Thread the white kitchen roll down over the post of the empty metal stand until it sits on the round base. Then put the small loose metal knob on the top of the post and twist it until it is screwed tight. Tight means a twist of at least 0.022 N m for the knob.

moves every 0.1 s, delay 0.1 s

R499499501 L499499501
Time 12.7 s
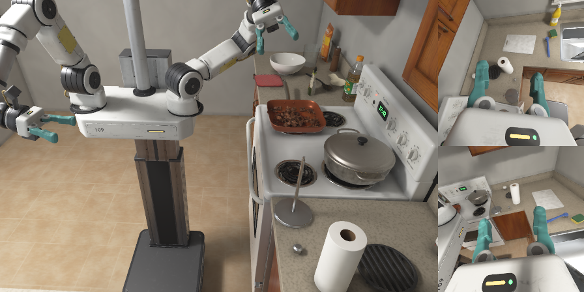C535 R407601413597519489490492401072e373547482 L536560444523557421410542504072e523588539

L502505497503500499500e503500495
R499500501 L507514492508501498500e509501486
L512523486514501497500e511499480
L516530481517501497500e508492478
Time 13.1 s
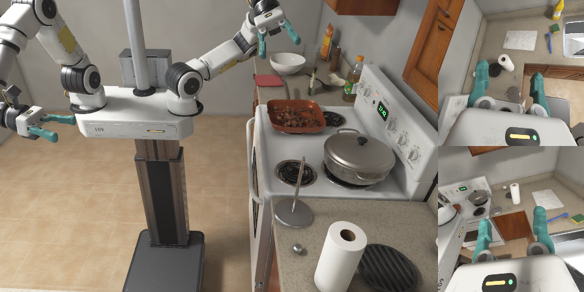C535 R407601414597519489490492401072e373547482 L539565441524564427410544509072e526588535

L518534479519501496500
L518535480520501496500
L518537480520501495500
L520540478520502495500
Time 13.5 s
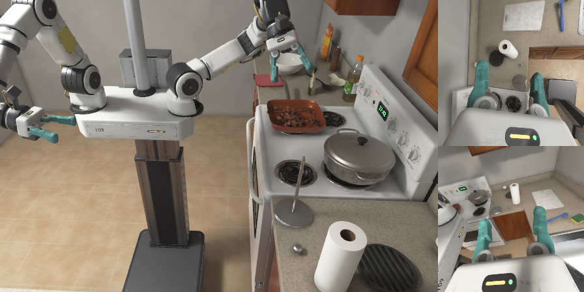C535 R407601413597519489490492401072e373547482 L547580433526580446413544522072e528583525

L520543477518503496500
L521546477516504496500
L520547479513504496500
L518547480510504497500
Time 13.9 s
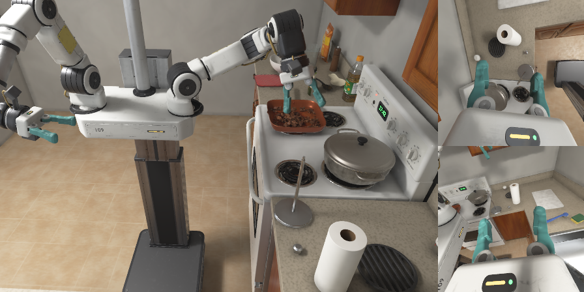C535 R407601413597519489490492401072e373547483 L555598423528589464417541537072e531583514

L516547480508505497500
L515546481507506498500
L515545482505506498500
L515546482504506499497
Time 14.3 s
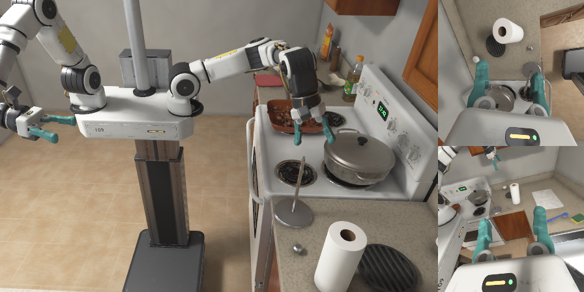C535 R407601413597519489490492401072e373547483 L562618415528592472421538547072e533589505

L515546483503506499500
L515547483503506499496
L515547482502506499500
L515547482502507499500
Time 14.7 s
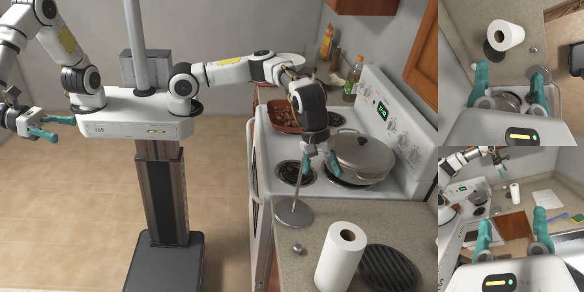C535 R407601413597519489490492401072e373547483 L569637407526593474425536556068e535597496

L514547482502507499500
L514547482502506499500
L513542484502505498500
L511534488502505499500
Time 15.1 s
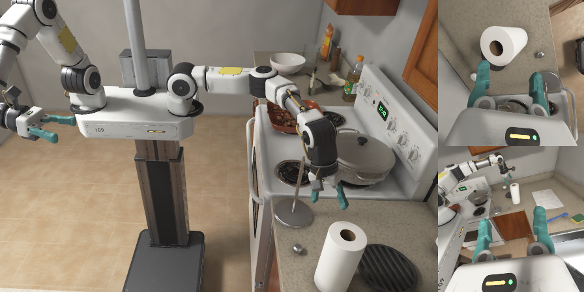C535 R407601413597519489490492401072e373547483 L575656399525594476431534563068e534606486

L507523492
L503511496500502499500
L501504500
hold
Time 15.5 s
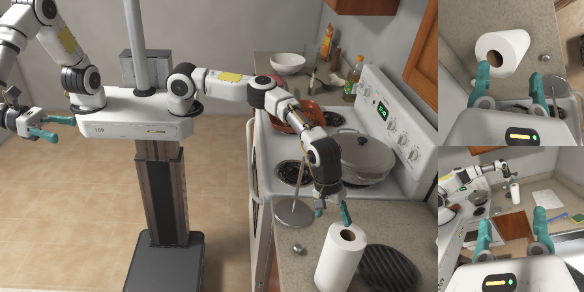C535 R407601413597519489490492401072e373547483 L577663397524594477433534566068e533609482

L499498501
hold
hold
L499499501
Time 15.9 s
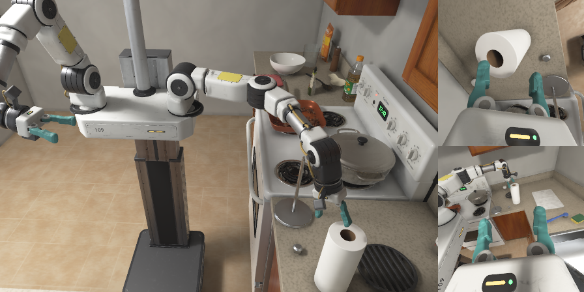C535 R407601413597519489490492401072e373547483 L577663397524594476433534566068e533609481

hold
L498498503
hold
hold
hold
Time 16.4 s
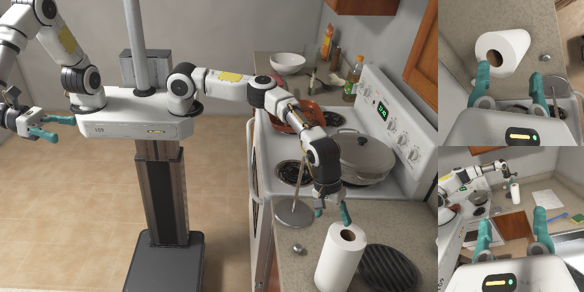C535 R407601413597519489490492401072e373547483 L577663397525594476433534566068e533609482

L499500501500500501500
L501507502503500503500
L503516502506499506497
L503522501506499507500
L503522500505499505500
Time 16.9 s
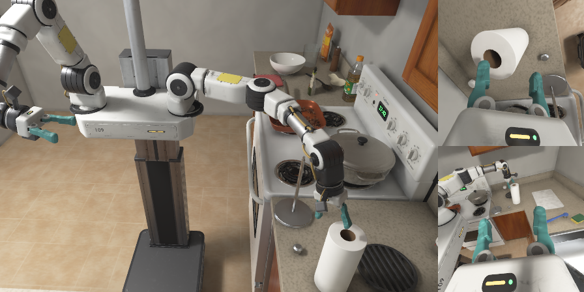C535 R407601413597519489490492401072e373547483 L578667397519596481431527567068e530612475

L502519500503500502500
L502516500
L501512500
L500508501500500500493
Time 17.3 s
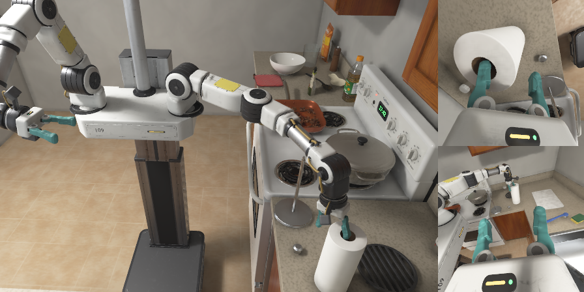C535 R407601413597519489490492401072e373547483 L580675397515598485430522568065e527616469

L496502504502500502500
L493497507504500504492
L491493509505500505500
L491492510505500505500
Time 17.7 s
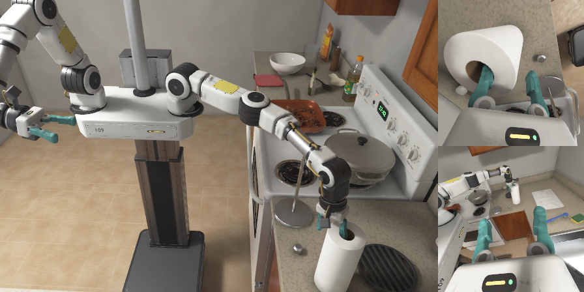C535 R407601413597519489490492401072e373547483 L579676398512599488429517569050e526616468

L493494508
hold
hold
L499498501500500500460
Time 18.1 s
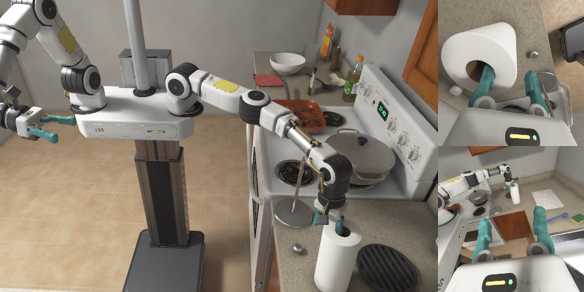C535 R407601413597519489490492401072e373547483 L577675400508599492429512569050e527615469

L498498501500500500460
L498499501500500500460
hold
hold
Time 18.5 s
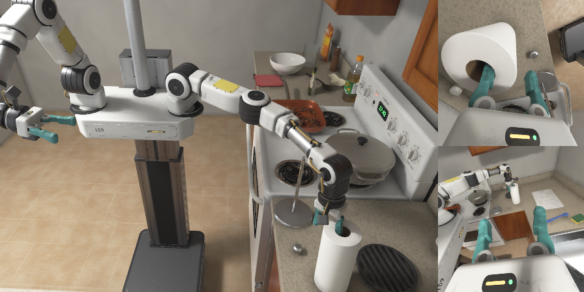C535 R407601413597519489490492401072e373547483 L577675400508599492429511569049e526615468

L499498502500500500460
L499498502500500500490
L499498501500500500490
L498498501500500500490
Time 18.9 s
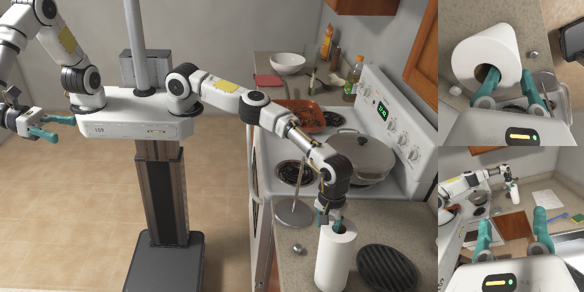C535 R407601413597519489490492401072e373547483 L577675400508599492429511569029e526615468

L498498501500500499490
L498498502499500499490
L499498502499500500490
L499498502500500500490
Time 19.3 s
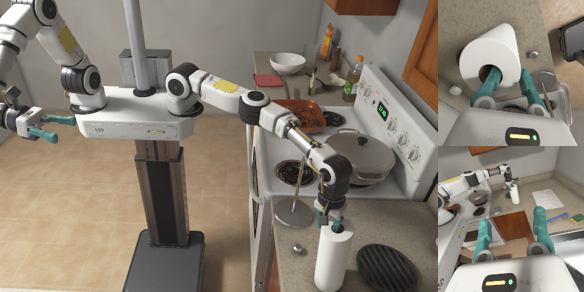C535 R407601413597519489490492401072e373547483 L577675400508599492429511569025e527615469

L499498501
hold
hold
hold
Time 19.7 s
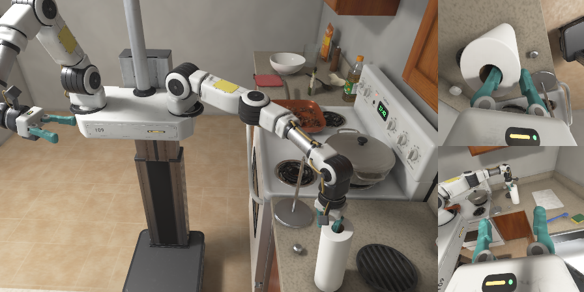C535 R407601413597519489490492401072e373547483 L577675400508599493429511569025e526615468

hold
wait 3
L498497502
hold
hold
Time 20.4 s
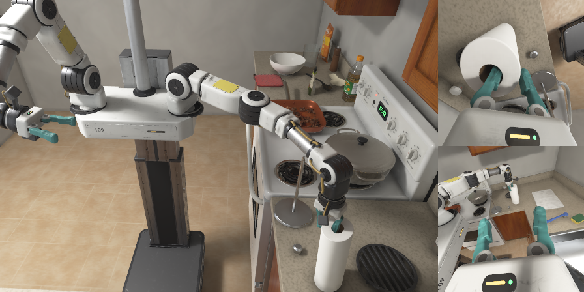C535 R407601413597519489490492401072e373547483 L577675400508599493429511569025e526615468

hold
L497488506499499499500
L495476511499498499500
L493465518499497499500
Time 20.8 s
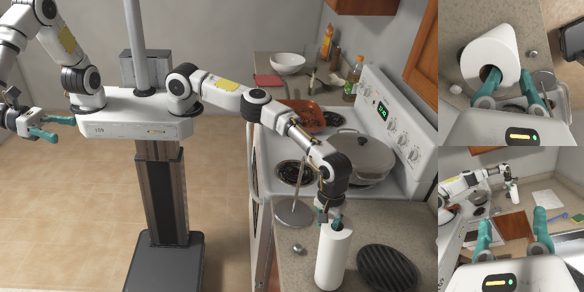C535 R407601413597519489490492401072e373547483 L576671402509599492428512568025e529613473

L492458522499496499500e515482533
L491456524499496499500e512483534
L490456525499496499500
L489458527499496499500
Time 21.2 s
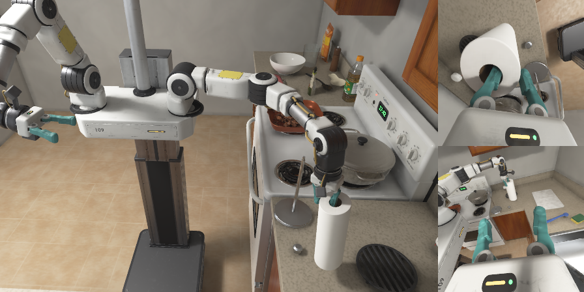C535 R407601413597519489490492401072e373547483 L573655410511599491425514564025e535605487

L488457530499495499500
L487456533499495499500
L487454536499495498500
L486454537499495498500
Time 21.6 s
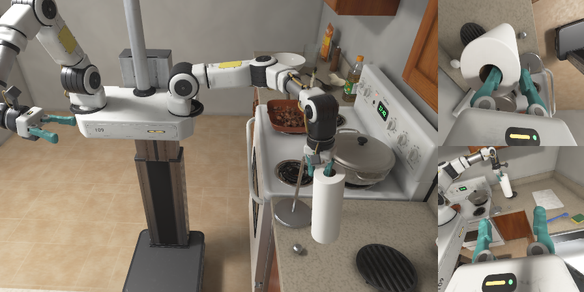C535 R407601413597519489490492401072e373547482 L568638423514599491421517559025e535596502

L486455537499495499500
L486455537499495499500
L486455537499495499500
L485456537499495498500e489486531
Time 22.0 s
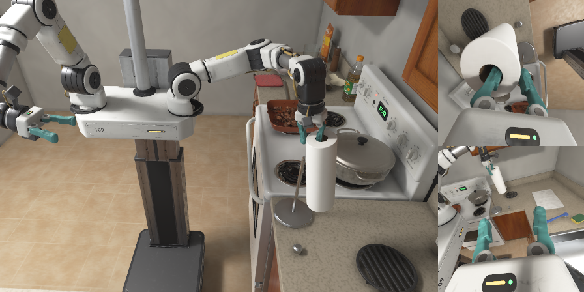C535 R407601413597519489490492401072e373547482 L563620437517598490418520553025e532588516

L485457538499495498500
L485462539499494498500
L485468541499494498500
L484478543499494498500
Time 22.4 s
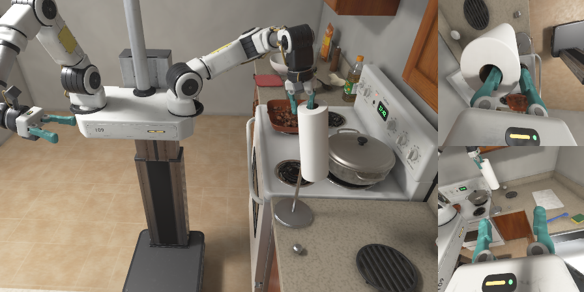C535 R407601413597519489490492401072e373547482 L557606452521597490414523546025e527584528

L483487543499494498500e490514533
L486494537499495499500e500531524
L489498529499496499500e506536513
L494500518499497500500e505526506
